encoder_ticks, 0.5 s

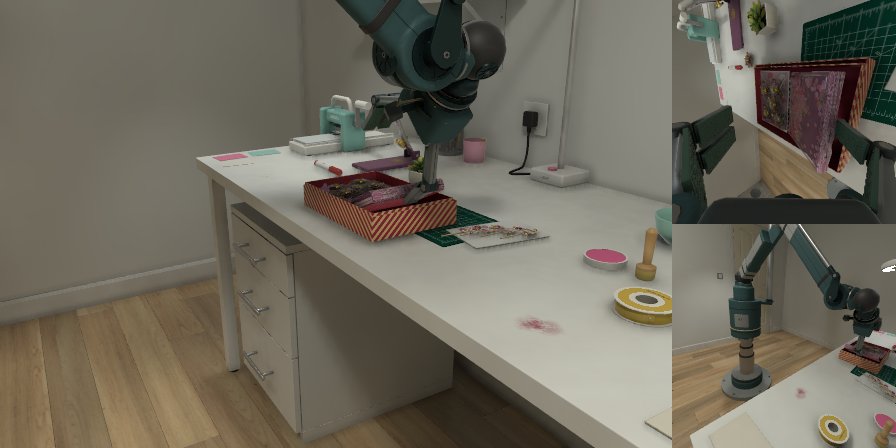R joints -40 57 133 46 94 -3, 638 803 124, -51 51 -69, 49 -49 -72, 157. Torso joints 178. Camera 850 -271 379, -28 90 -33, 96 28 -2
1588,2702,3557,2570,3113,2008,157,178

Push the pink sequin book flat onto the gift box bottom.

1554,2695,3556,2469,3084,2028,157,178
